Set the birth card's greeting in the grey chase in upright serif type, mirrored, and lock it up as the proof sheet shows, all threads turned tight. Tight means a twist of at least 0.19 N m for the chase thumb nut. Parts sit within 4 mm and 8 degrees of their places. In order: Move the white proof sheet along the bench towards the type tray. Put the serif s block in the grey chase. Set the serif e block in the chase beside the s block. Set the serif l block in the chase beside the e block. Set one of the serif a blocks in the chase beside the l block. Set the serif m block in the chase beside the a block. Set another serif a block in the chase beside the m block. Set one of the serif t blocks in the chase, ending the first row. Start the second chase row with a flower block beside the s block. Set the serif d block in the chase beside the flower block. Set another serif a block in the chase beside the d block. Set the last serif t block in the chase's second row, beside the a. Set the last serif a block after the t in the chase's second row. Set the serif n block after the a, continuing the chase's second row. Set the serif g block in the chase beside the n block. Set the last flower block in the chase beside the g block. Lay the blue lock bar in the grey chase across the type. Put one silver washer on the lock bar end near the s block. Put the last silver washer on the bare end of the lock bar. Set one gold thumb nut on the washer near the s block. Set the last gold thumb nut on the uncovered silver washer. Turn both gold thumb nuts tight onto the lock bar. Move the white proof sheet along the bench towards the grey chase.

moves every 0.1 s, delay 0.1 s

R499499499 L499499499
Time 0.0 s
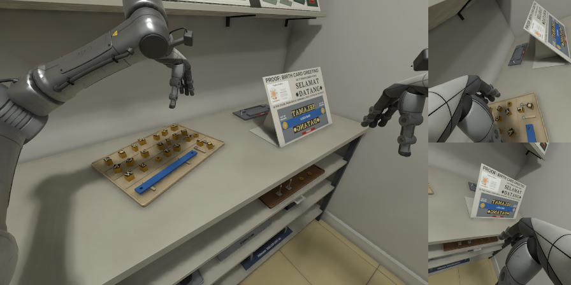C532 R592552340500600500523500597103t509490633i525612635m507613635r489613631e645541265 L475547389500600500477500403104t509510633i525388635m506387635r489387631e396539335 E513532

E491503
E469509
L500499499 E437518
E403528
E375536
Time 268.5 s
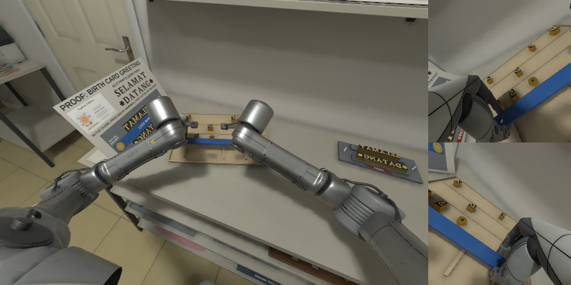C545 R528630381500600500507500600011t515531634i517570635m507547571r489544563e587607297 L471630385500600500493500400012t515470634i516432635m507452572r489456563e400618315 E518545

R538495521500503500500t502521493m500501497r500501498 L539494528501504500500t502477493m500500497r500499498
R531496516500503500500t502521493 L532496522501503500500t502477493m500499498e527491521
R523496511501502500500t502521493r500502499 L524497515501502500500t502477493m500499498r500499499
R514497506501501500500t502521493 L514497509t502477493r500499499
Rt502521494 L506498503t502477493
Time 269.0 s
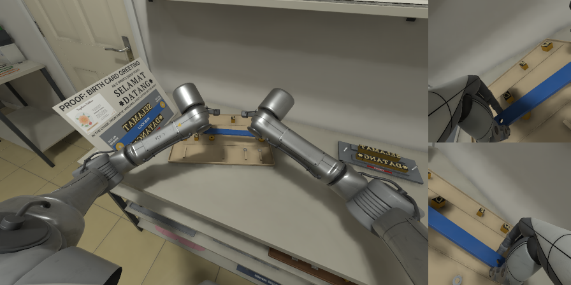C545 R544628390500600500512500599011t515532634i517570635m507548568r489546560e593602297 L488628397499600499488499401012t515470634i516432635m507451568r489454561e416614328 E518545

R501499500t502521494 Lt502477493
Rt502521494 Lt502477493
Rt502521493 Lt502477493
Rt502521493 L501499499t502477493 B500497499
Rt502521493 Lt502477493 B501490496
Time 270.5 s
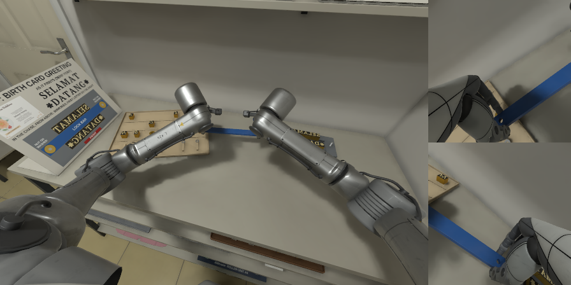C545 R544628391500600500512500599011t515532634i517570635m507548568r489547560e589602299 L488628397500600500487500401012t515470634i516432635m507451567r489454560e412614329 E518545

Rt502521493 Lt501477493 B503440477
Rt502521493 Lt501477493 B503447479
Rt502521493 Lt501477493 B502455482
Rt502521493 Lt501477493 B502464486
Rt502521493 Lt501477493 B502475491
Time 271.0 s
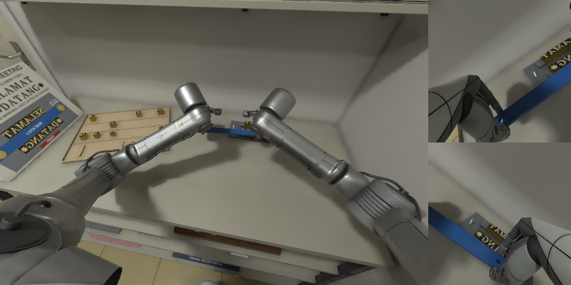C545 R544628391500600500512500599011t515532634i517570635m507548568r489547560e590602298 L488628398499600500488500401012t515470634i516432635m507451567r489454560e413614329 E518545

Rt502521493 L498499500500501499500t501477493 B501487495
Rt502521493 Lt501477493
Rt502521493 Lt501477493
Rt502521493 Lt501477493
Rt502521493 Lt501477493
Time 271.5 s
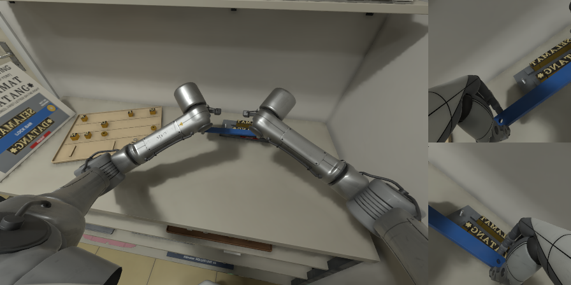C545 R544628391500600500512500599011t515532634i517570635m507548568r489547560e594602297 L489628398500600500487500401012t515470634i516432635m507451567r489454560e417614329 E518545

Rt502521493 Lt501477493
Rt502521493 Lt501477493
Rt502521493 Lt501477493
Rt502521493 Lt501477493
Rt502521493 Lt501477493
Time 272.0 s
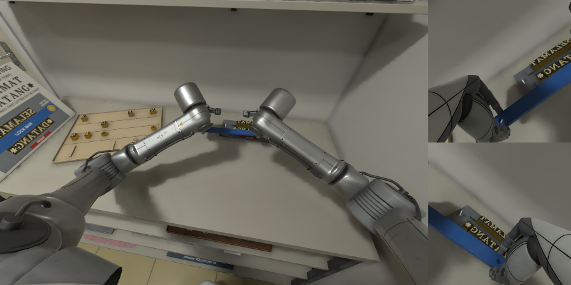C545 R544628391500600500512500599011t515532634i517570635m507548568r489547560e593602297 L488628398500600500487500401012t515470634i516432635m507451567r489454560e417614329 E518545

Rt502521493 Lt501477493
R502499499t502521493 L502498499t501476493
R507499502t502521493 L507498504t501476493
R513499507500501500500t502521493 L514499509500501500500t501477493
R521499512500502500500t502521493 L522500515500502500500t500477493
R528500515500503500500t502521493 L528501520501503500500t500477493
R533501518501503500500t502521493 L534501524501503500500t500477493
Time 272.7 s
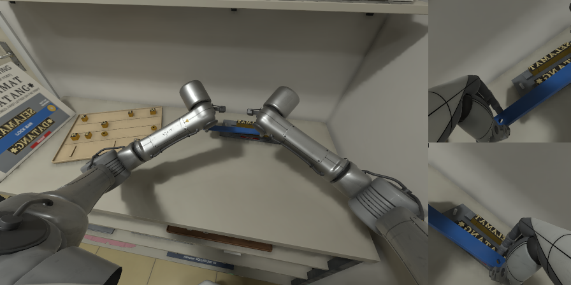C545 R549629394500600499514500599011t515532634i517570635m507548568r489547560e594601298 L494628402500600499485499401012t515470634i516432635m507451567r489454560e422613332 E518545

R535502519501503500500t502521493 L536501525501503500500t500477493
R533503518500503500500t502521493 L534502524501503500500t500477493
R528504515501503500500t502521493 L529504520501503499500t500477493
R519507510501502500500t502521493 L519507513t500477493
R510509505t502521493 L510509506t500477493
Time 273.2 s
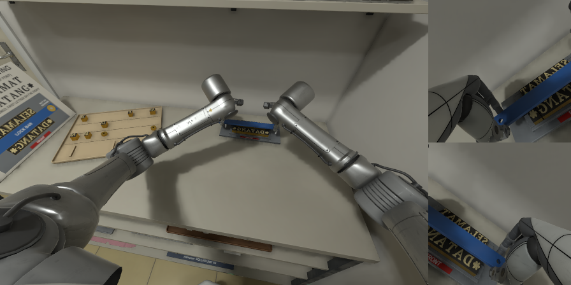C545 R566631404500600499519501598011t515532634i517570635m507548568r489547560e596597299 L510630415500600499480499402012t515470634i516431635m507451567r489454560e438607338 E518545

R503506501t502521493 L504506502t500477493
Rt502521493 Lt500477493
Rt502521493 Lt500477493
R500499498t501521493 Lt500477493
Rt501521493 Lt500477493
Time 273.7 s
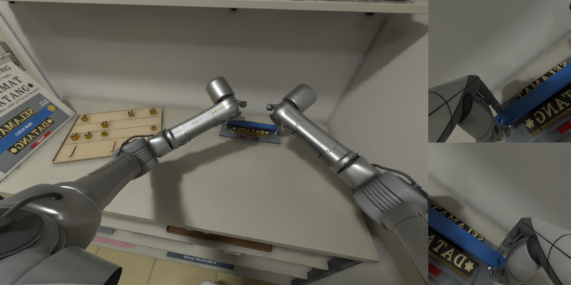C545 R568634406500600500520500598011t515532634i517570635m507548568r489547560e596597298 L513633417500600500479500402012t515470634i516431635m507451567r489454560e441608338 E518545

R500500498t501521493 L501500500t500477493
R500501498t501521493 L501501501t500477493
Rt501521493 Lt500477493
Rt501521493 Lt500477493
Rt501521493 Lt500477493
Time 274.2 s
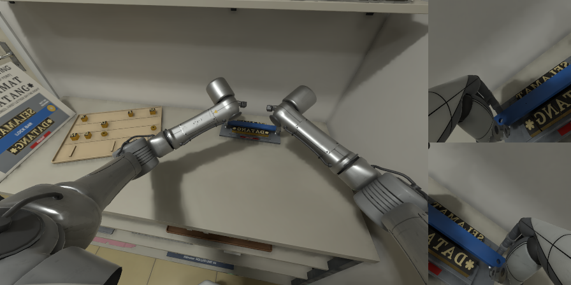C545 R569634405500600500520500598011t515532634i517570635m507548568r489547560e596598298 L513634417501600500479500402012t515470634i516432635m507451567r489454560e441608338 E518545

Rt501521493 L500499498t500477493
Rt501521493 Lt500477493i504521493
Rt501521493 Lt500477493
Rt501521493 Lt499477493
R500498498t501521493 Lt499477492
R499498497t501521493 Lt499478492
Rt501521493 Lt499478492
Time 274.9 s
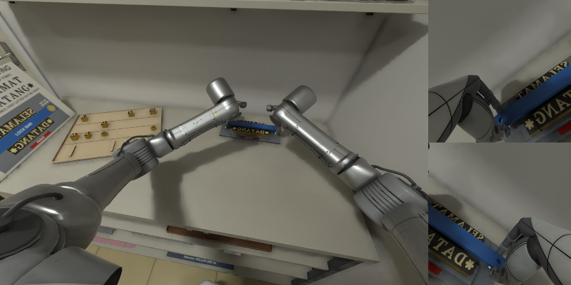C545 R569634405500600500520500598011t515532634i517570635m507548568r489547560e596598298 L513634417501600500480500402012t515469634i518431636m507451567r489454560e441608338 E518545

Rt501521493 Lt499478493
Rt501521493 Lt499478493
Rt501521493 Lt499478493
R500499499t501521493 L500500499t499478493
R500501500t501521493 L500501499t499478493
R499502500t501521493 L500503498t499478493
R499503499t501521493 L500504498t499478493
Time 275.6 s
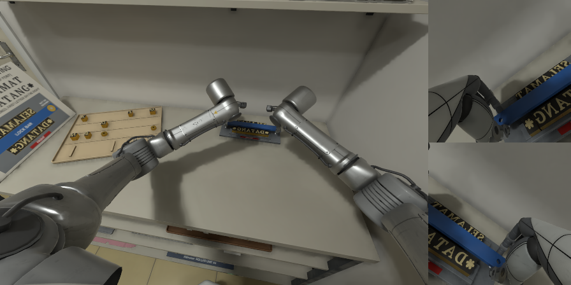C545 R568635405500600500520500598011t515532634i517570635m507548568r489547560e596598298 L513635417501600500480500402012t515469634i518431636m507451567r489454560e441608338 E518545

R500503498t501521493 L500503499t500478493
Rt501521493 L501501499t500478493
Rt501521493 Lt500478493
Rt501521493 Lt500478493
Rt501521493 Lt500478493
R499501499t501521493 L500500499t500478493
R499504499t501521493 L500503499t500478493
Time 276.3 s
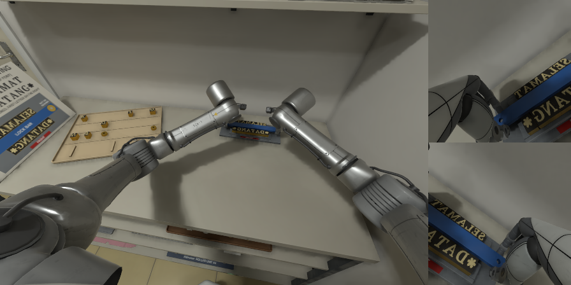C545 R569636405500600500520500598011t515532634i517570635m507548568r489547560e596599298 L513636417500600500480500402012t515469634i518431636m507451567r489454560e441609338 E518545

R500506499t501521493 L500505499t500478493
R500506499t501521493 L501506499t500478493
R500505499t501521493 L501505499t500478493
R499503499t501521493 L500503499t500478493
R499501498t501521493 Lt500478493
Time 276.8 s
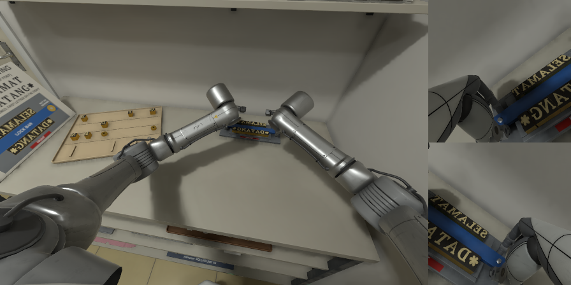C545 R569639405500600500520500598011t515532634i517570635m507548568r489547560e595600297 L514639417501600500480500402012t515469634i518431636m507451567r489454560e441610337 E518545

Rt501521493 Lt500478493
Rt501521493 Lt500478493
Rt501520493i503479493 Lt500478493
Rt501520493 Lt500478493
Rt500511497i501489497 Lt500489497i501511497
Rt500501500i501500500 Lt500499500i500501500
R500501499t500499500i501501500 Lt500501500i500499500
hold
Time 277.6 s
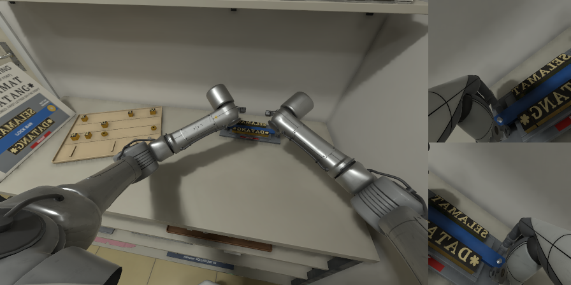C545 R568640405500600500520500598012t515530634i516570635m507548568r489547560e595600297 L513640417501600500480500402013t515470634i517431636m507451567r489454560e441610337 E518545

Ri500501500 Lt500500499i500499500
Rt500500499i500502500 Li500499500
Rt500496500i500506500m500500501 L500500499t499504500i500495500m500500501r500500501
Rt499495500i499508500m500499506r500498505 Lt499506500i500492499m500501506r500502505
Ri499508501m500498508r500497507 Lt499504500i499492499r500501506
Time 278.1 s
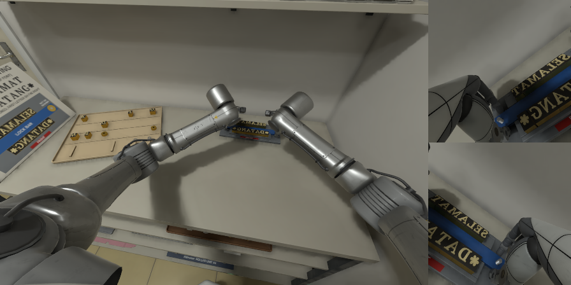C545 R568640406500600500520500598016t515528634i517572635m507548568r489547560e595600298 L514640417501600500479500402016t515472634i517428636m507451568r489454560e441610337 E518545

Ri499506501m500498508r500497507 Lt500501500i499494499m500500506r500501506
Ri500505501m500500506r500499506 Li498497500m500500506r500501506
Rm500501504 Lt501493500i500504500m500501506
Rt500501500m500500502r500500503 Lt501485497i501514498m500501501r500501500
Rm500500502 Lt502479494i503521495m500500497r500500497
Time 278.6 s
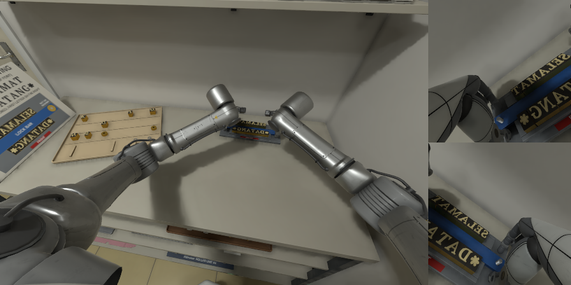C545 R568640406500600500520500598022t514524634i516578635m507547578r489543570e595600298 L514640417501600500479500402022t514475634i516421635m507453578r489456570e441610337 E518545

R501495498i499503500 L500493499t499505501i499498501m500500502r500500502
R501485498e503490504 L500482500t499508502i499493502m500500502e500489507
R500475499i500498500 L500474500t498512502i499490502
R500470499i500496500 L500470498t499504500i499497500m500500502
R500475499 L500476498
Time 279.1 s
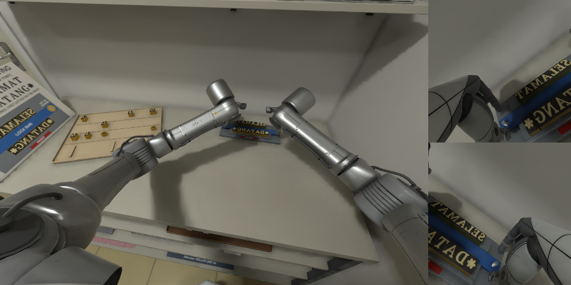C545 R568635405500600500520500598022t514525634i516581635m507547580r489543571e596597298 L513634417501600500479500402021t514475634i516424635m507453579r489456571e440607338 E518545

R501487498 L500488499i500501500
Ri500499500 L500496499t500499500
R500499499
hold
Lt500501501i500498501
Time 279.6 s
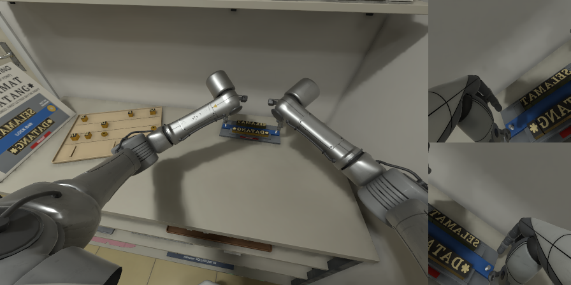C545 R568628405500600500520500598021t514525634i516577635m507547580r489543571e597595299 L513628417501600500479500402021t514475634i516423635m507453580r489456572e441605340 E518545

L500499499t498508502i499490502
Lt496520502i499477502
Lt496527499i500474499
Lt496526497i501477497
R500499499 Li501486497
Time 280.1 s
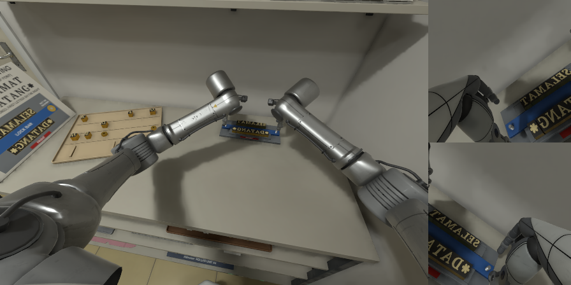C545 R568628405500600500520500598021t514525634i516577635m507547580r489543571e597595299 L513628417501600500479500402056t510498635i516398637m507453580r489456572e441605340 E518545

hold
hold
hold
Re493505501
Re481516501
R499499499e471523500
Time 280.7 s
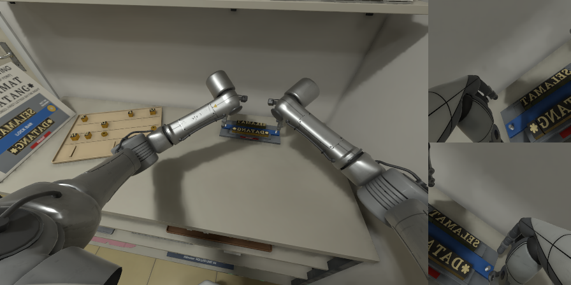C545 R568628405500600500520500598021t514525634i516577635m507547580r489543571e596596299 L513628417501600500479500402072t509510633i516389635m507453580r489456572e441605340 E518545

Re466523500
Re464520501
Re463516501
Re462513502
Re465508502
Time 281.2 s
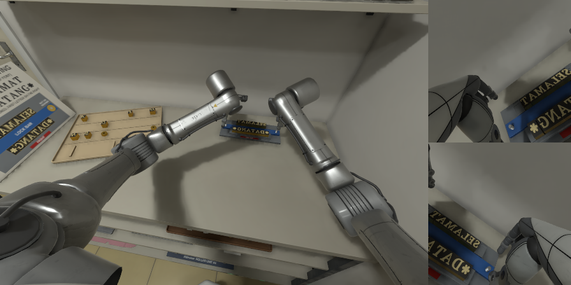C545 R568628405499600500520500598021t514525634i516577635m507547580r489543571e580607299 L513628417501600500479500402072t509510633i516389635m507453580r489456572e441605340 E518545

R500501498
hold
hold
hold
hold
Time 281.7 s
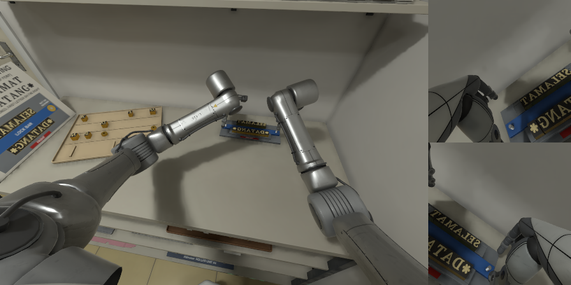C545 R568628405500600500520500598021t514525634i516577635m507547580r489543571e572609299 L513628417501600500479500402072t509510633i516389635m507453580r489456572e441605340 E518545

R507493500 L490497497500504501500t501495501i500503501
R516486502500499500500e518487505 L478495494500508501500t501492501i500507501
R526481503500498500500e532480506 L463497491500513500500t502490500i500509500
R534479504500497500500e537476505 L451501488500517500500t502490500i500510500
R540477506500497501500e533472506 L441502486499520500500t502490500i500509499
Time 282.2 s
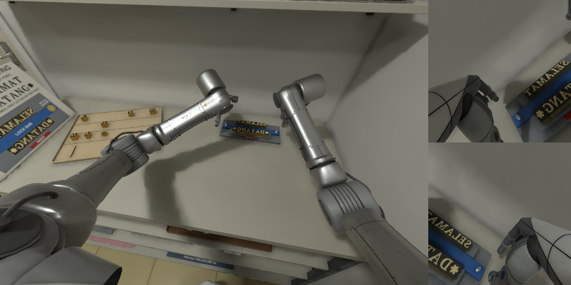C545 R574624406501600500519500598021t514525634i516577635m507547580r489543571e578605300 L505627415500600500469500405060t510502634i516397636m507453581r489456572e431605339 E518545

R543476507500497501500 L435502485499522500500t502490496i500510496
R545475507501497500500 L432502485499523499500t503490493i500511492
R544475506501497500500 L432503484499524499500t503490490i500510490
R541477506501497500500 L432503484499524500500t502491492i500509492
R536480505501497500500 L432502485499523500500t502490495i500509496
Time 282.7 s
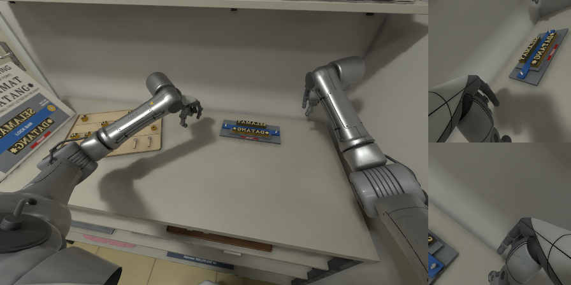C545 R597612411500600499513501599021t514525634i516577635m507547580r489543571e593591303 L472629408500600501434500425035t513485627i517414628m507453581r489456572e397602327 E518545

R528485503 L433502485499523500500t502492498i501510499
R521489502500499500500 L434502485499523500500i501505500
R511493501 L440503486499521500500t501497500i501505500
L449504488499518500500t500497500i500504500
R501499498501500500500 L466510491499512500500t501496500
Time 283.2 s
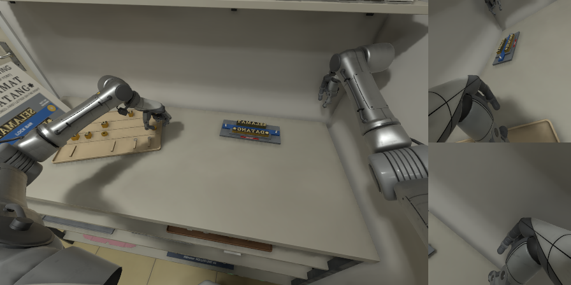C545 R610605413500600499509501600021t514525634i516577635m507547580r489543571e597581306 L437631401500600501409500458019t516475622i518426624m507453581r489456572e375590314 E518545

L481514495499506500500t501496500
L492511497t500497499i501504498m500500499r500500499
L498503498499501500500t500499500i500500499m499500500r500501500
Lt500499500i500499500r500501500
L501498499r500500501
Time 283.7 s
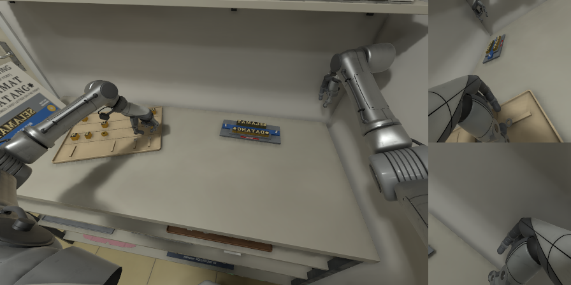C545 R610605413500600500509500600021t514525634i516577635m507547580r489543571e597581305 L427636399500600500405500469012t516470622i518431623m507453580r489457571e373589311 E518545

L501499499r500499500
L501505499
L500510499
L500513499
L500513499
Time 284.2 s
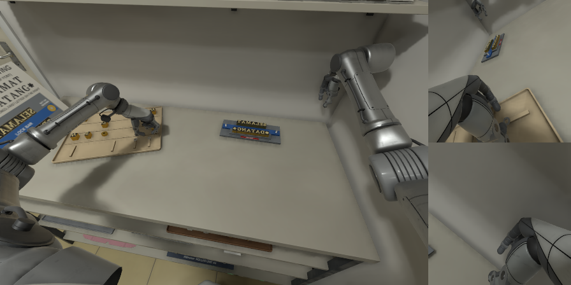C545 R610605413500600500509500600021t514525634i516577635m507547580r489543571e597581305 L427639399500600500405500469012t516469622i518429624m506453580r489456571e373590312 E518545

L501511499
L501509498
L501506498
L500503499
hold
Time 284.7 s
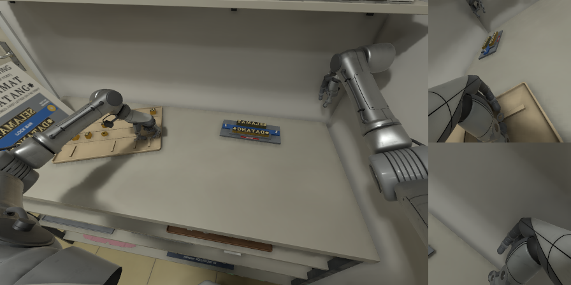C545 R610605413500600500509500600021t514525634i516577635m507547580r489543571e597581305 L427644399501600500405500469012t516469622i518429624m506453580r489456571e375593311 E518545

hold
Lt500499500i500501500
Lt501495500i500504500
hold
Lt501495500i500504500
Lt501495500i501505500
Lt501495500
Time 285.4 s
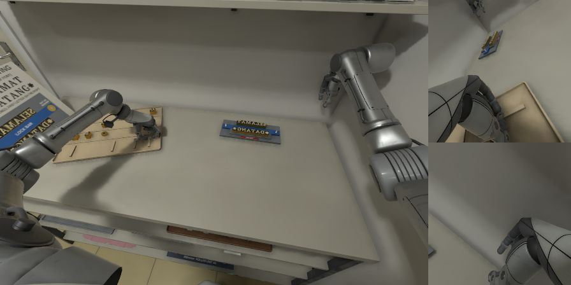C545 R610605413500600500509500600021t514525634i516577635m507547580r489543571e597581305 L427644399500600500405500469005t517464622i518432623m506454580r489456571e375593311 E518545

Lt501495500i501505500
Lt500498499i500502499m500499500
Lt500496498i500505498m501500497r500500497
Lt500496498
Lt500495499m500500496r500500497
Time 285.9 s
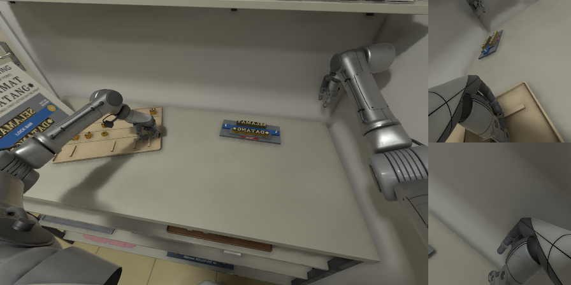C545 R610605413500600500509500600021t514525634i516577635m507547580r489543571e597581305 L427644399500600500405500469001t518461622i519434623m507453578r489456570e375593311 E518545

L501495498t500495499i501505498m500500497r500500497
L501491498t500495499m500500497r500500497
L500488499m500500497r500500497
L501486499t500497499i500503500m500500497r500500497
L501483499t500498499i500502500m500500497r500499497
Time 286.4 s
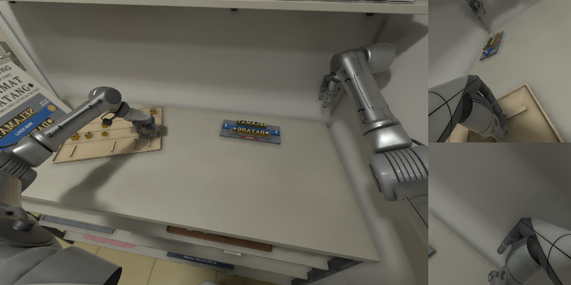C545 R610605413500600500509500600021t514525634i516577635m507547580r489543571e597581305 L427641399500600500405500469000t519457621i519439622m507453573r489456565e374592311 E518545

L501483499t500501501i500498502m500500507r500500507
L500488499t500498502i500500502r500501508
Li500502502
Li500504500
Li500505500
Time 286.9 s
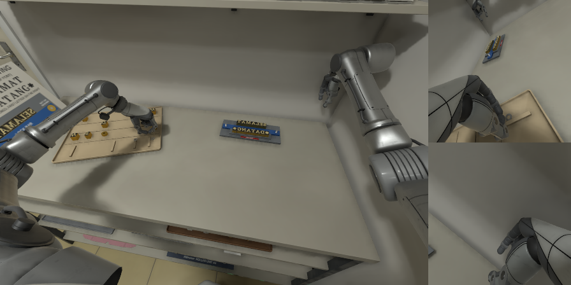C545 R610605413500600500509500600021t514525634i516577635m507547580r489543571e597581305 L427636399500600500405500469000t519455623i519440624m507453579r489457571e373589312 E518545

Lt500496498i500503498r500500499
L501498499500494500500t500498499i500501499
L502497499500486500500t499505499i499495499
L503497499500475500500t498513500i499490500r500500501
L503498498501466500500t498514500i499489500
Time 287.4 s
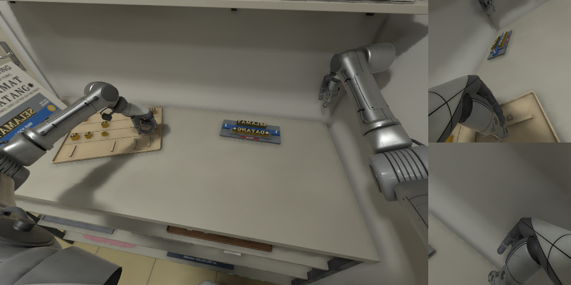C545 R610605413500600500509500600021t514525634i516577635m507547580r489543571e597581305 L428636399500600499410500456000t518457622i519439624m507453580r489457571e372589310 E518545

L504499499501459500500e495513484
L505499499501456500500e504523489
L505499499501454501500e513531495
L505499500501453501500
L505500500501455501500
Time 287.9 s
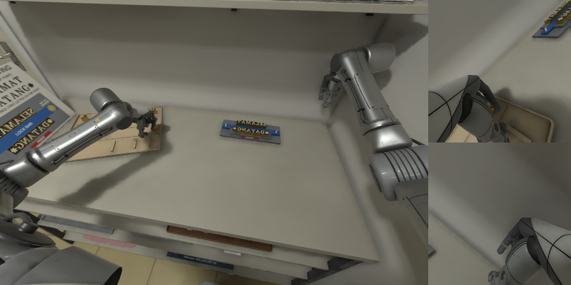C545 R610605413500600500509500600021t514525634i516577635m507547580r489543571e597581306 L429635399500600499467500406011t516469622i518429624m507453580r489457572e371597303 E518545

L505500500501459501500
L504500500500466501500
L503500499500474501500
L502500499500484501500
L502500498500493501500
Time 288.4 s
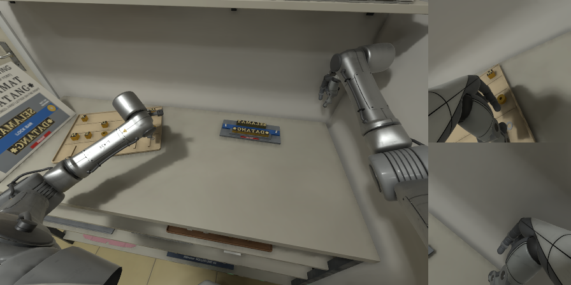C545 R610605413500600500509500600021t514525634i516577635m507547580r489543571e597581305 L431636400501600500528500404011t516469622i518429624m507453580r489457572e383610307 E518545

L501499499
hold
hold
L500503498
L500509498
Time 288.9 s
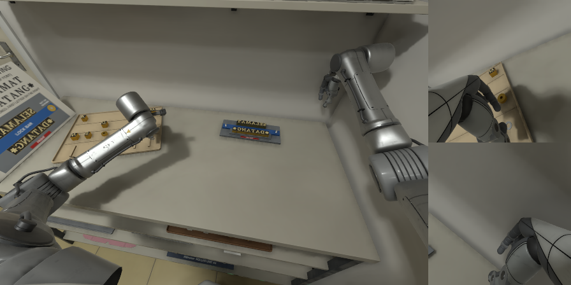C545 R610605413500600500509500600021t514525634i516577635m507547580r489543571e597581305 L431636400500600500531500405011t516469622i518429624m507453580r489457572e385611308 E518545

L500513498
L500513498
L500511498
L500509499
L501506499
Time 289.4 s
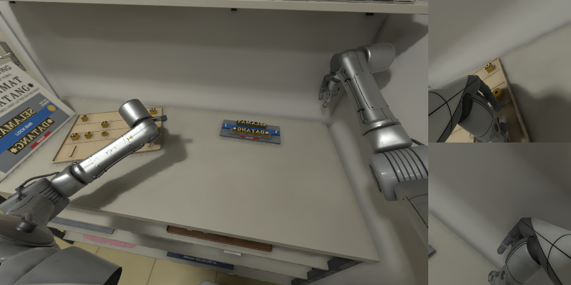C545 R610605413500600500509500600021t514525634i516577635m507547580r489543571e597581305 L431643399500600500531500405011t516469622i518429624m507453580r489457572e386614306 E518545

L501503499
hold
hold
Lt501498500i500502500
Lt501495500i500505500
Lt501495500
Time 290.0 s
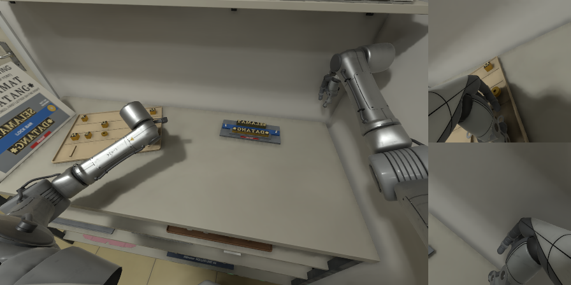C545 R610605413500600500509500600021t514525634i516577635m507547580r489543571e597581306 L431644400500600500531500405010t517468622i518430623m507453580r489457572e386615306 E518545

Lt501495500i500505500
Lt501495500i501505500
Lt501495500
Lt501495500i501504500
Lt500499500i500501500
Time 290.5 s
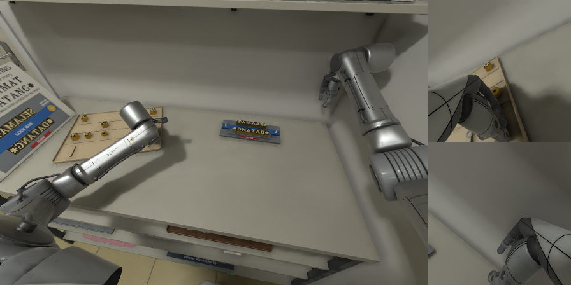C545 R610605413500600500509500600021t514525634i516577635m507547580r489543571e597581306 L431644400500600500531500405000t518461623i519437624m507453580r489457572e386615306 E518545

L500500499t500496498i500504498m500500499r500500498
Lt500495497i500505497m500500496r500500497
L500499499t501494498r500500497
L501496499i501505498m500500496r500500497
L501491499m500500497r500500497
L500486499m500500497r500500497
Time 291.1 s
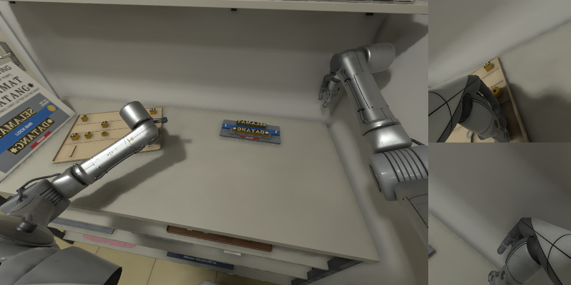C545 R610605413500600500509500600021t514525634i516577635m507547580r489543571e597581305 L431644400500600500531500405000t518461623i519437623m507453576r489457568e386615306 E518545

L500484498m500500497r500500497
L501484498
L501485499m500499497r500499498e499492508
L500489500
L500495499
